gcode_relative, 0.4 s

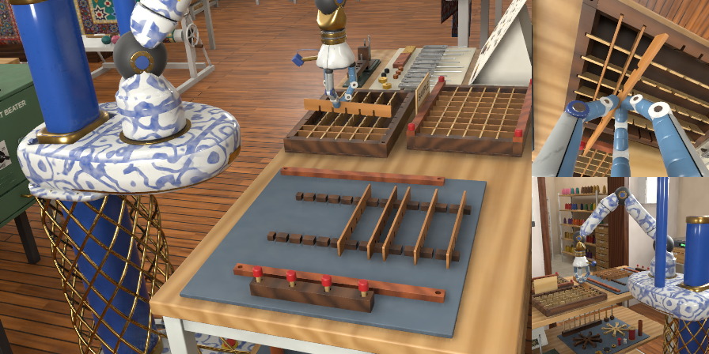R 378 330 104, 1 -1 -100, 13 99 -1, 0, tips 0 -10 146, 6 4 145, -5 4 146. Base. Camera 871 -1140 671, -39 81 -44, 92 38 -12

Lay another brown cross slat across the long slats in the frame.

G91 G1 X-7.5 Y30.8 Z-25.5 A0.0 B-0.1 C6.4 S5.1
